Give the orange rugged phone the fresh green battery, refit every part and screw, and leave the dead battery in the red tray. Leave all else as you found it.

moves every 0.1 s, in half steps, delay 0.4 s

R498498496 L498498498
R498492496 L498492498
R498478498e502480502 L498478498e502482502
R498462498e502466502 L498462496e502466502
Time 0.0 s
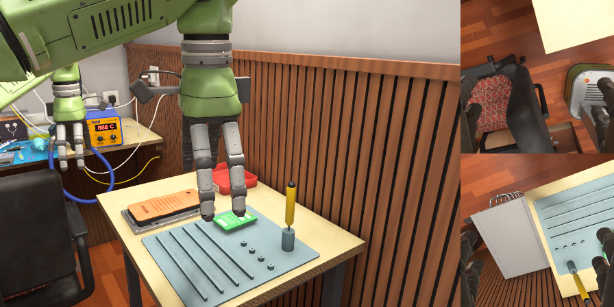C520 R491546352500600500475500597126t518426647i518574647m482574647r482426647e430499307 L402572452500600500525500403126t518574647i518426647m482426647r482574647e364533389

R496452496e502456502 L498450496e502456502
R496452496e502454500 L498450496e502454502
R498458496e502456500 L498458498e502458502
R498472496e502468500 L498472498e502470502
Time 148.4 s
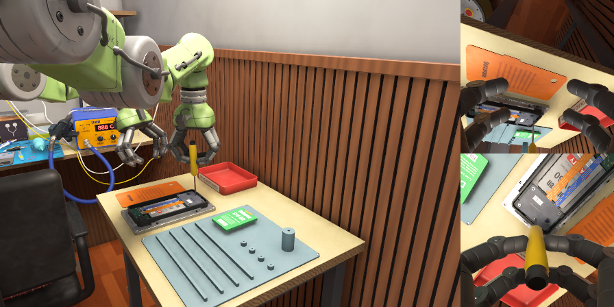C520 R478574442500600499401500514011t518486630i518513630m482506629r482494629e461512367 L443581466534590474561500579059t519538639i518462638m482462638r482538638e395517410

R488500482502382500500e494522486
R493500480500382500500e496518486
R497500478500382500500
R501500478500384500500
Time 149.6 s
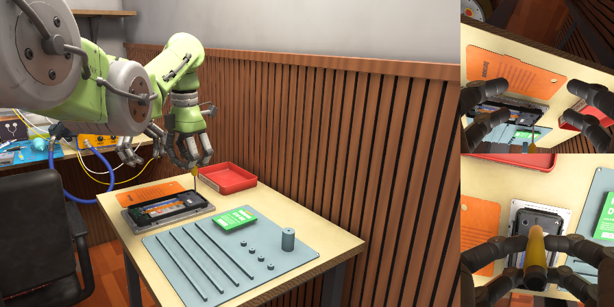C520 R475574434500600500577500437011t518486630i518513630m482506629r482494629e458519359 L443581466534590474561500579059t519538639i518462638m482462638r482538638e395517410

R504496496500470500500
R498494496500502500500
R498492498500512500500
R498490498500510500500
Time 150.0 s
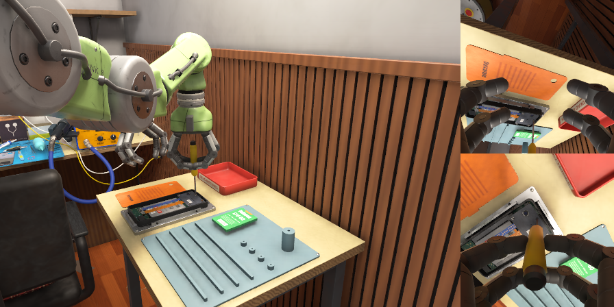C520 R478574433500600500599500512011t518486630i518513630m482506629r482494629e460518358 L443581466534590474561500579059t519538639i518462638m482462638r482538638e395517410

R494492496500528500500
R490496496500552500500
R486498498500582500500
R484498502500604500500
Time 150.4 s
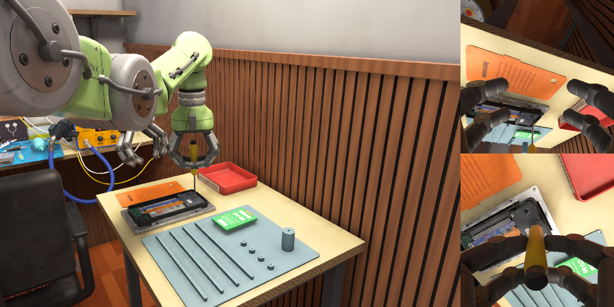C520 R478573433500600500600500510011t518486630i518513630m482506629r482494629e460517358 L443581466534590474561500579059t519538639i518462638m482462638r482538638e395517410

R482498506500614500500
R484496510500614500500
R488498512500614500500
R490498514500616500500
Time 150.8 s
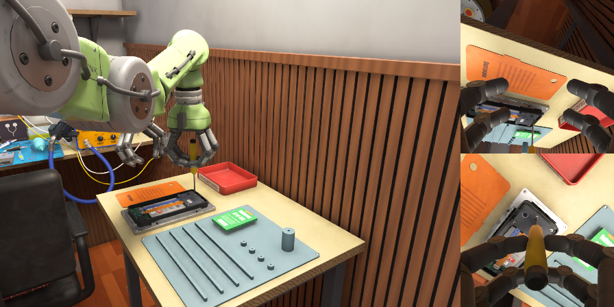C520 R476573433500600500593500464011t518486630i518513630m482506629r482494629e459518358 L443581466534590474561500579059t519538639i518462638m482462638r482538638e395517410

R494498514500616498500
R498496516500616498500
R502496516502616500500
R506498516502616500500
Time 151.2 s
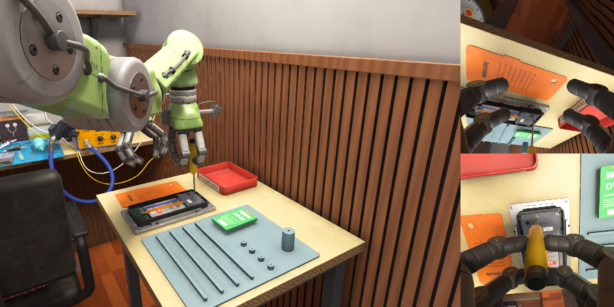C520 R473573436500600499536500407011t518486630i518513630m482506629r482494629e458518360 L443581466534590474561500579059t519538639i518462638m482462638r482538638e395517410

R512498512500616500500
R514496510500616500500
R516496506502614500500
R518498502502616500500
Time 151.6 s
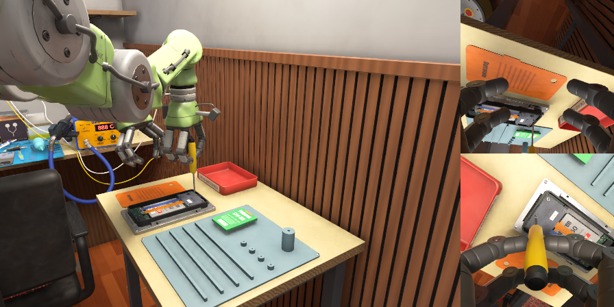C520 R473572440500600500453500411011t518486630i518513630m482506629r482494629e458516364 L443581466534590474561500579059t519538639i518462638m482462638r482538638e395517410

R520496499500616500500
R520498495500616500500
R520496493500616500500
R516498486500614500500
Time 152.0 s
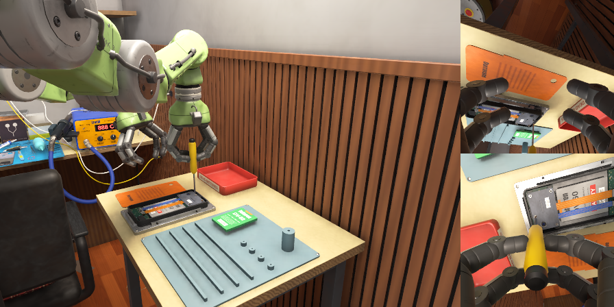C520 R476572443500600500403500476011t518486630i518513630m482506629r482494629e459513366 L443581466534590474561500579059t519538639i518462638m482462638r482538638e395517410

R514496484500614500500
R513498480500612500500
R508496482500596500500
R504498484500572500500
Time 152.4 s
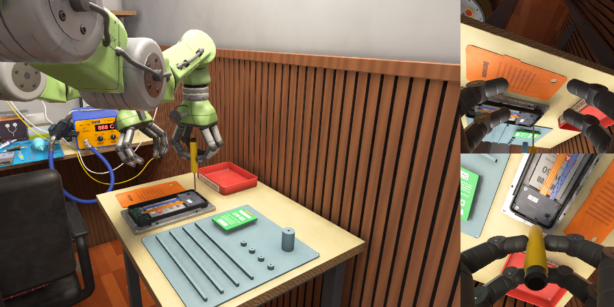C520 R480572442500600500418500557011t518486630i518513630m482506629r482494629e462513367 L443581466534590474561500579059t519538639i518462638m482462638r482538638e395517410

R502498492500538500500
R500498496500512500500
R498498496500502500500
R498498496
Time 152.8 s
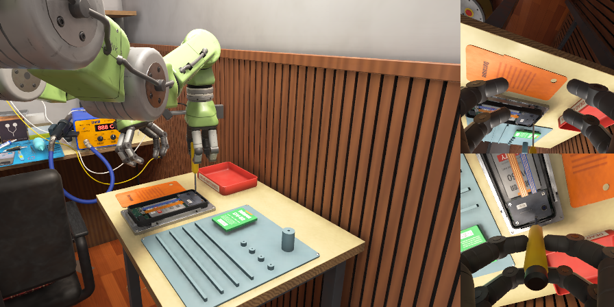C520 R482572439500600500479500598011t518486630i518513630m482506629r482494629e463516364 L443581466534590474561500579059t519538639i518462638m482462638r482538638e395517410

hold
hold
hold
R500500496
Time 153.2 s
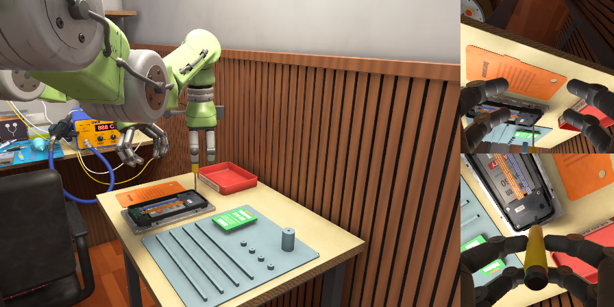C520 R482572439500600500490500600011t518486630i518513630m482506629r482494629e463516364 L443581466534590474561500579059t519538639i518462638m482462638r482538638e395517410

R498504496
R498504496
R498504496
R500502496
R500502496
R500502498
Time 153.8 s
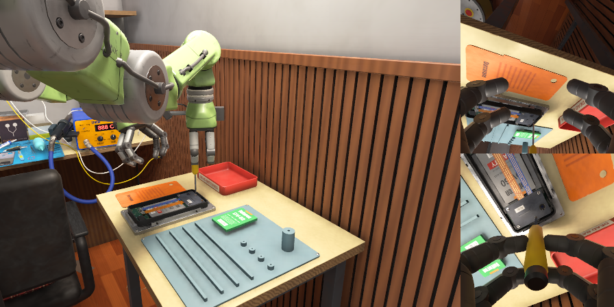C520 R482573439500600500490500599011t518486630i518513630m482506629r482494629e463517364 L443581466534590474561500579059t519538639i518462638m482462638r482538638e395517410

hold
hold
hold
R498500500500474500500
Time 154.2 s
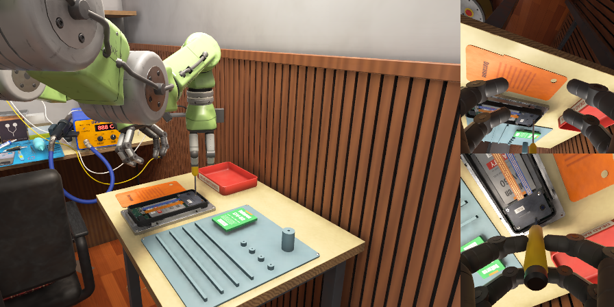C520 R482574439500600500490500599011t518486630i518513630m482506629r482494629e463517364 L443581466534590474561500579059t519538639i518462638m482462638r482538638e395517410

R496500504500444500500
R492500510500416500500
R490500512500396500500
R486500510502386500500
R482500506502384500500
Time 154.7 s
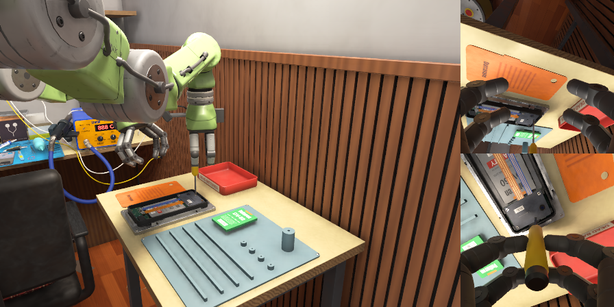C520 R482574439500600500483500599011t518486630i518513630m482506629r482494629e463516364 L443581466534590474561500579059t519538639i518462638m482462638r482538638e395517410

R480500501502384500500
R480500499500384500500
R480500495500384500500
R480500491502384500500
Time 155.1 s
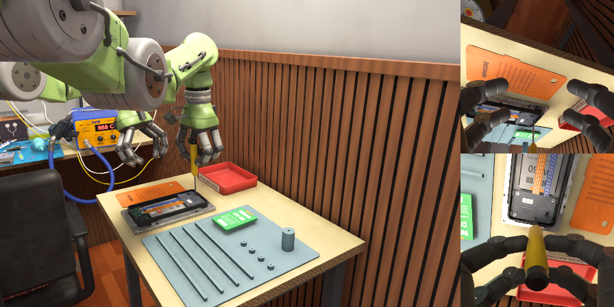C520 R480574442500600500416500555011t518486630i518513630m482506629r482494629e461513367 L443581466534590474561500579059t519538639i518462638m482462638r482538638e395517410

R482500486502384500500
R486500482500384500500
R489500480500384500500e494520486
R491500478500384500500e496522484
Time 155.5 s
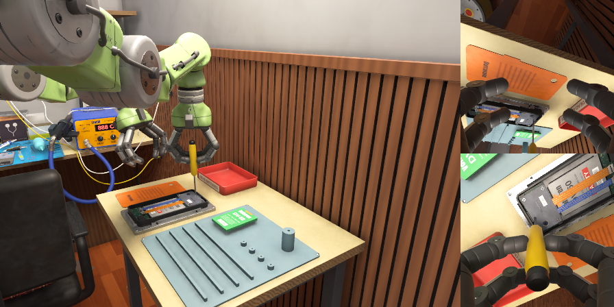C520 R476574443500600499401500484011t518486630i518513630m482506629r482494629e460512367 L443581466534590474561500579059t519538639i518462638m482462638r482538638e395517410

R497500476500384500500e498518484
R501500476500382500500e500512484
R505500478500382500500e502512488
R509500480500384500500e504508490
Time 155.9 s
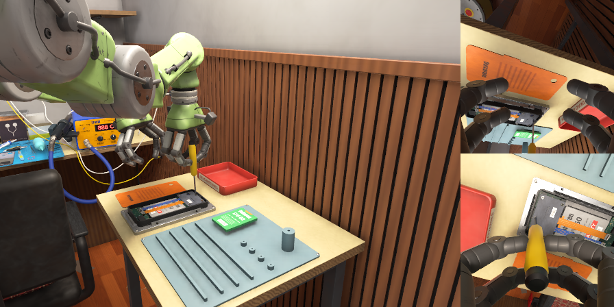C520 R473574440500600500448500415011t518486630i518513630m482506629r482494629e458516364 L443581466534590474561500579059t519538639i518462638m482462638r482538638e395517410

R513500480500384502500
R516500482500384500500
R518500486500384500500
R518500490500386500500
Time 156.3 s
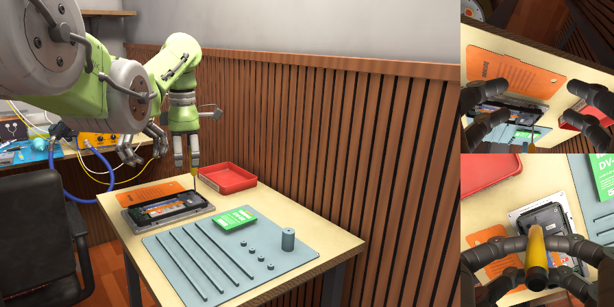C520 R473574436500600500531500405011t518486630i518513630m482506629r482494629e458520360 L443581466534590474561500579059t519538639i518462638m482462638r482538638e395517410

R516500496500404500500
R512498498500430500500
R504498496498472500500
R498496496500504500500
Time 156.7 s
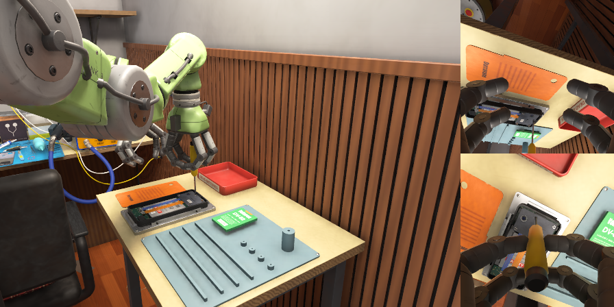C520 R476574433500600500592500460011t518486630i518513630m482506629r482494629e459520358 L443581466534590474561500579059t519538639i518462638m482462638r482538638e395517410

R496494496500512500500
hold
hold
R500496498
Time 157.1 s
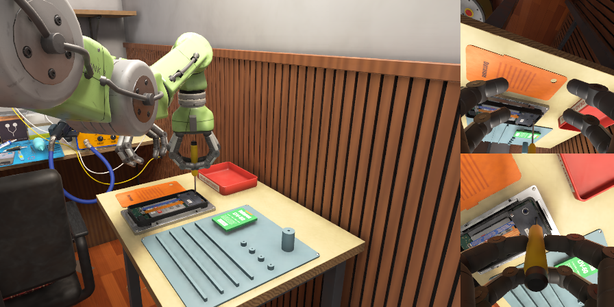C520 R478574433500600500600500509011t518486630i518513630m482506629r482494629e460519358 L443581466534590474561500579059t519538639i518462638m482462638r482538638e395517410

hold
hold
hold
hold
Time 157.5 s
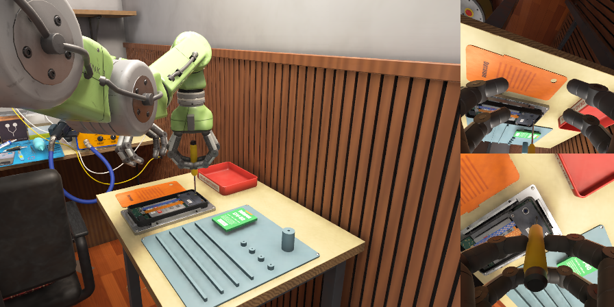C520 R478573433500600500600500505011t518486630i518513630m482506629r482494629e460519358 L443581466534590474561500579059t519538639i518462638m482462638r482538638e395517410

R502498496
hold
hold
hold
hold
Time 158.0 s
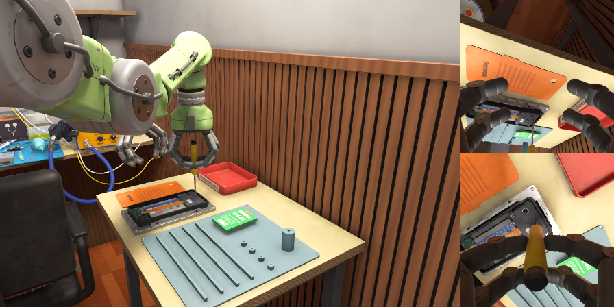C520 R478573433500600500600500505011t518486630i518513630m482506629r482494629e460519358 L443581466534590474561500579059t519538639i518462638m482462638r482538638e395517410

hold
R498498498
R498498500
hold
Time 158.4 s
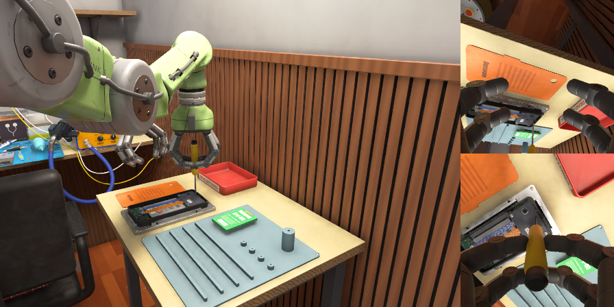C520 R478573433500600500600500505011t518486630i518513630m482506629r482494629e460519358 L443581466534590474561500579059t519538639i518462638m482462638r482538638e395517410

hold
R500498496
hold
hold
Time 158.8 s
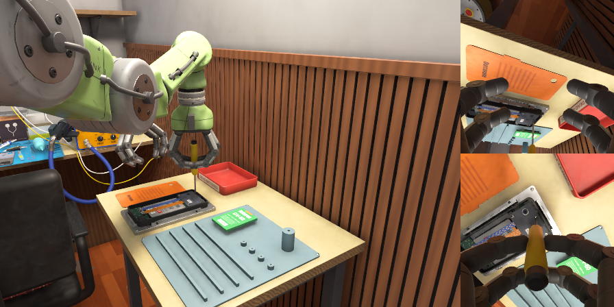C520 R478573433500600500600500505011t518486630i518513630m482506629r482494629e460519358 L443581466534590474561500579059t519538639i518462638m482462638r482538638e395517410

hold
R500494498
R498490498500504500500
R492492496500526500500
R486496496500554500500
R478498497500584500500
R472498501500604500500
R472498505502614500500
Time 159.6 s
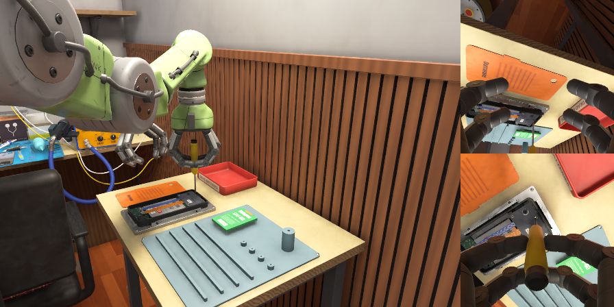C520 R478572433500600500600500503011t518486630i518513630m482506629r482494629e460518358 L443581466534590474561500579059t519538639i518462638m482462638r482538638e395517410

R474498507500616500500
R476498511500618500500
R478496515500618500500
R484496516500616500500
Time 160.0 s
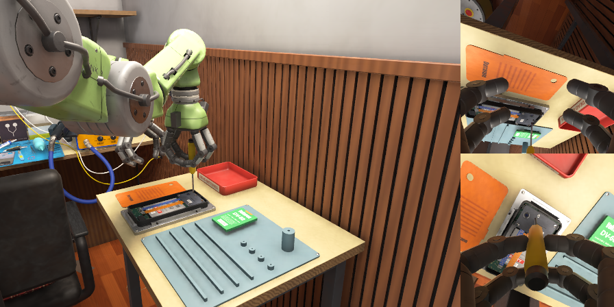C520 R474572433500600499586500450011t518486630i518513630m482506629r482494629e458520358 L443581466534590474561500579059t519538639i518462638m482462638r482538638e395517410

R488498516500616500500
R492498516500618500500
R496498516502618498500
R500498514502618498500
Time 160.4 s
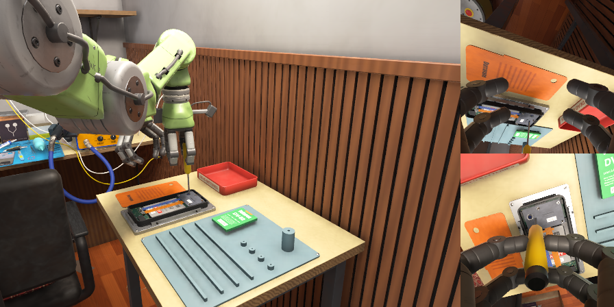C520 R468572436500600500518500402011t518486630i518513630m482506629r482494629e456519361 L443581466534590474561500579059t519538639i518462638m482462638r482538638e395517410

R504498512500618500500
R508496508500618502500
R510496504500616500500
R510498498500616500500
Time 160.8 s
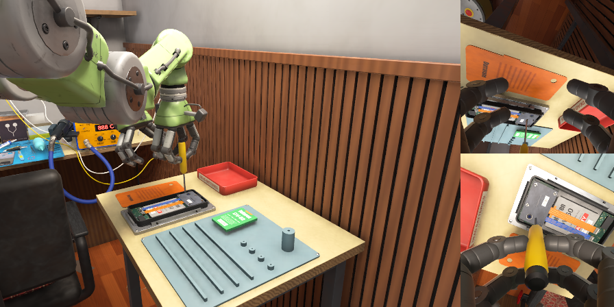C520 R467572441500600500438500422011t518486630i518513630m482506629r482494629e455517364 L443581466534590474561500579059t519538639i518462638m482462638r482538638e395517410

R508498496502614500500
R506498494502596500500
R504498492500572500500
R504498494500540500500
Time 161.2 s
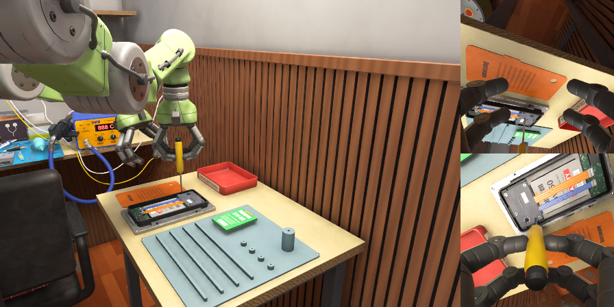C520 R468572443500600500400500496011t518486630i518513630m482506629r482494629e456514367 L443581466534590474561500579059t519538639i518462638m482462638r482538638e395517410

R502498496500514500500
hold
hold
R500496496500500500500
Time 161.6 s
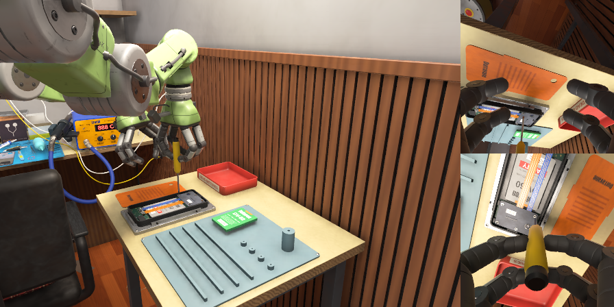C520 R470572443500600500421500562011t518486630i518513630m482506629r482494629e457515366 L443581466534590474561500579059t519538639i518462638m482462638r482538638e395517410

hold
hold
R498498496
hold
hold
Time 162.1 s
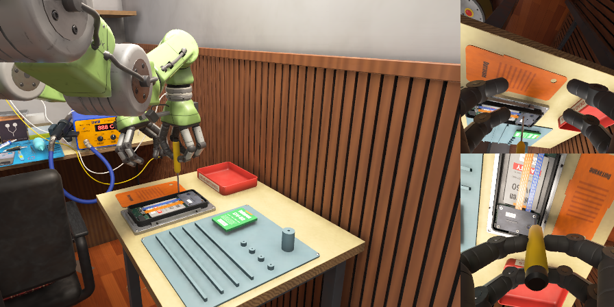C520 R470572443500600500426500567011t518486630i518513630m482506629r482494629e457515366 L443581466534590474561500579059t519538639i518462638m482462638r482538638e395517410

R500500494500502500500
R502504492
R502504492
R500504494
R498504496
R498504496
R500502498
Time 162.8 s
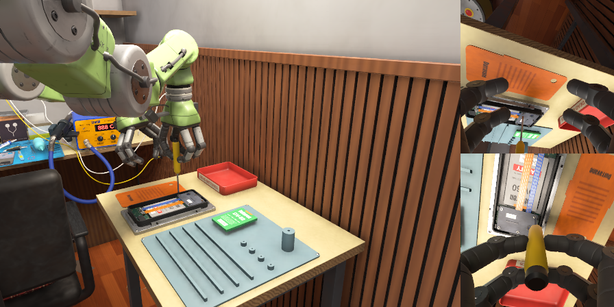C520 R470573442500600500426500567011t518486630i518513630m482506629r482494629e457515366 L443581466534590474561500579059t519538639i518462638m482462638r482538638e395517410

R500502496
R500504496
hold
hold
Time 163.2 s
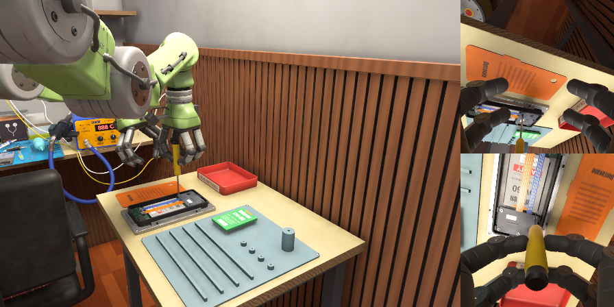C520 R470574442500600500426500567011t518486630i518513630m482506629r482494629e457515366 L443581466534590474561500579059t519538639i518462638m482462638r482538638e395517410

hold
R500496496
R500492496
R500490496
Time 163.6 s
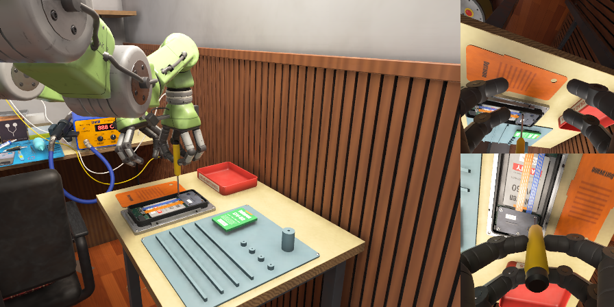C520 R470574442500600500426500567011t518486630i518513630m482506629r482494629e457515366 L443581466534590474561500579059t519538639i518462638m482462638r482538638e395517410

R500490496
hold
hold
hold
R500498498
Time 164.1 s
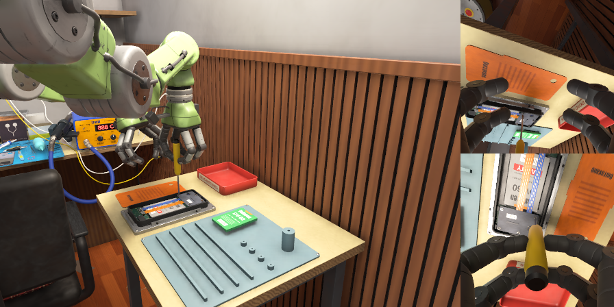C520 R470573442500600500426500567011t518486630i518513630m482506629r482494629e457515366 L443581466534590474561500579059t519538639i518462638m482462638r482538638e395517410

hold
hold
hold
R500500496
R500502496
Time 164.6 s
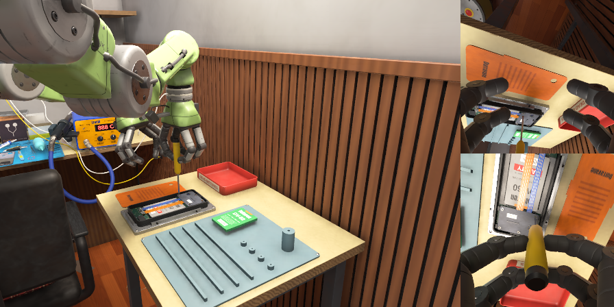C520 R470573442500600500426500567011t518486630i518513630m482506629r482494629e457515366 L443581466534590474561500579059t519538639i518462638m482462638r482538638e395517410

R500504496
R500504496
R500504496
R498502496
R498500496
hold
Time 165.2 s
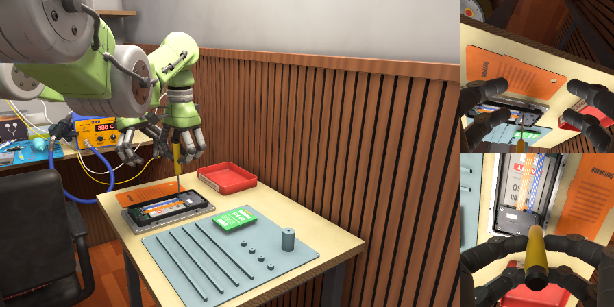C520 R470573442500600500426500567011t518486630i518513630m482506629r482494629e457515366 L443581466534590474561500579059t519538639i518462638m482462638r482538638e395517410

R500500496
hold
R500500496500496500500
R496500496500476500500
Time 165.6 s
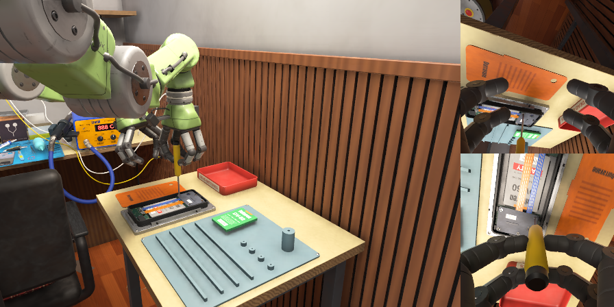C520 R470574442500600500426500567011t518486630i518513630m482506629r482494629e457515366 L443581466534590474561500579059t519538639i518462638m482462638r482538638e395517410

R492500498500450500500
R486500500502420500500
R484500500502400500500
R482500498500392498500
R482500496500390498500
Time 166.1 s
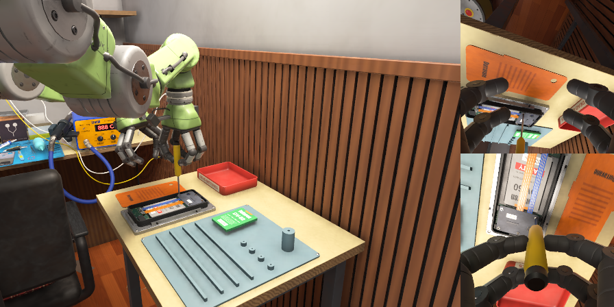C520 R470574442500600500419500558011t518486630i518513630m482506629r482494629e457515366 L443581466534590474561500579059t519538639i518462638m482462638r482538638e395517410

R484500492500390500500
R486500488500390500500
R486500486500388500500
R488500484500388500500e494516488
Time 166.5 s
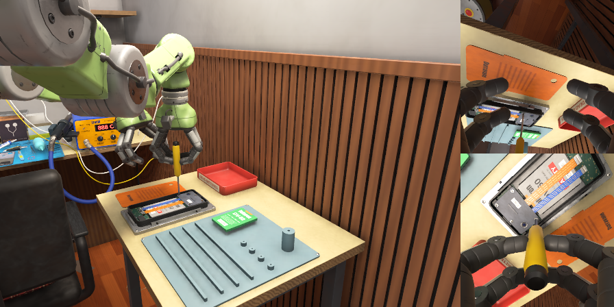C520 R467574443500600500400500500011t518486630i518513630m482506629r482494629e455515366 L443581466534590474561500579059t519538639i518462638m482462638r482538638e395517410

R492500482500390500500e496518488
R495500480500390500500
R499500480500388500500
R503500480500388502500
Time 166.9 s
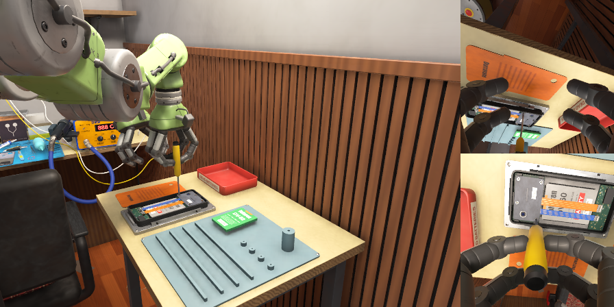C520 R463574441500600500440500420011t518486630i518513630m482506629r482494629e453517364 L443581466534590474561500579059t519538639i518462638m482462638r482538638e395517410

R507500480500390502500
R508500482500390500500
R512500484500390500500
R514500486500390500500
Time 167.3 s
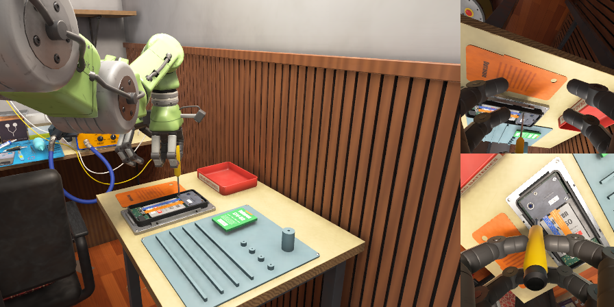C520 R463574438500600500506500400011t518486630i518513630m482506629r482494629e453520361 L443581466534590474561500579059t519538639i518462638m482462638r482538638e395517410

R516500490500390500500
R516500492500392500500
R514500496500408500500
R510500498500434500500
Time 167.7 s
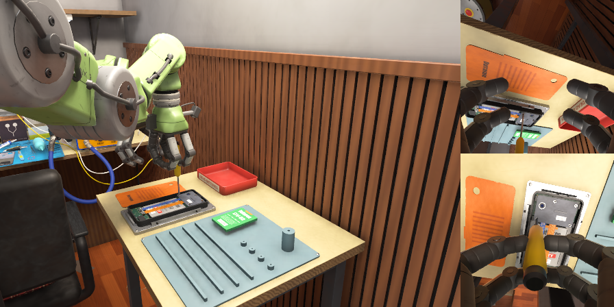C520 R464574435500600500577500436011t518486630i518513630m482506629r482494629e454521359 L443581466534590474561500579059t519538639i518462638m482462638r482538638e395517410

R504496498500472500500
R498494496500504502500
R496492496500512500500
R498490498500510500500
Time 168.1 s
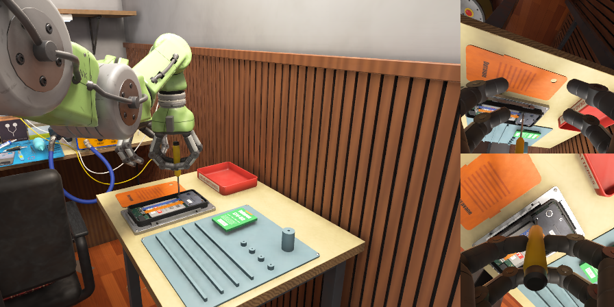C520 R468574434501600500599499512011t518486630i518513630m482506629r482494629e455520358 L443581466534590474561500579059t519538639i518462638m482462638r482538638e395517410

R496492498500528500500
R492496496500554500500
R486498498500582500500
R482498500500602500500
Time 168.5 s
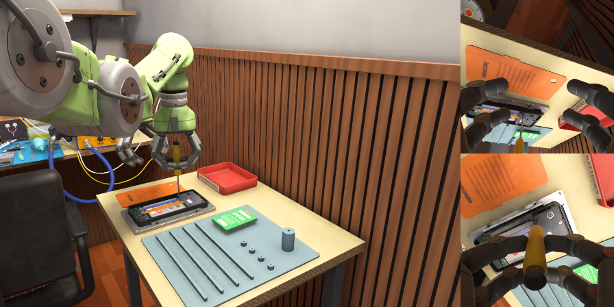C520 R468574434500600500599500514011t518486630i518513630m482506629r482494629e455520358 L443581466534590474561500579059t519538639i518462638m482462638r482538638e395517410

R482498504500612500500
R484498508500616500500
R488496512500616500500
R490498514500614500500
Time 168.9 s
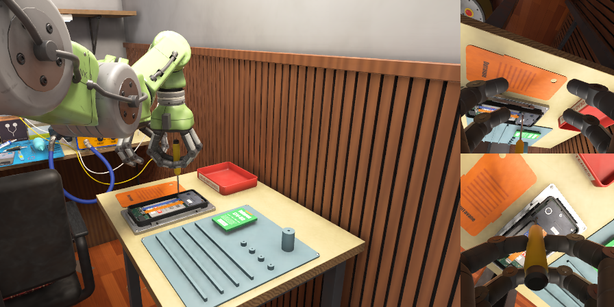C520 R466573434500600499597500477011t518486630i518513630m482506629r482494629e455520358 L443581466534590474561500579059t519538639i518462638m482462638r482538638e395517410

R494498514502614498500
R498496516502616498500
R502496516500616500500
R506498514500616500500
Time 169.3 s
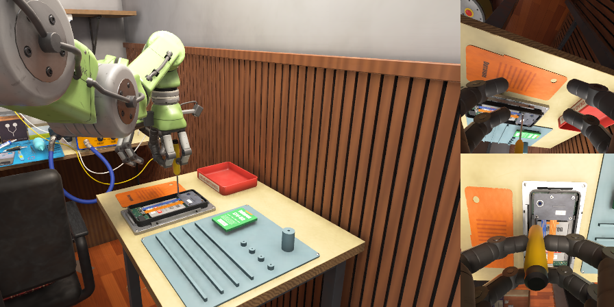C520 R463573436499600499548500412011t518486630i518513630m482506629r482494629e453520360 L443581466534590474561500579059t519538639i518462638m482462638r482538638e395517410

R510498512500616500500
R514496510502616500500
R516496506502616500500
R518498502500614500500
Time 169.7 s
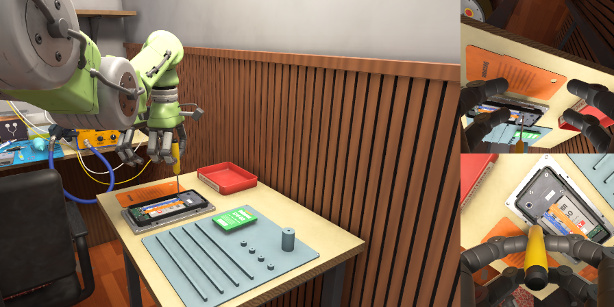C520 R462573440500600500467500406011t518486630i518513630m482506629r482494629e453518363 L443581466534590474561500579059t519538639i518462638m482462638r482538638e395517410

R520496501500614500500
R520498497500616500500
R518498492500616500500
R516498488500616500500
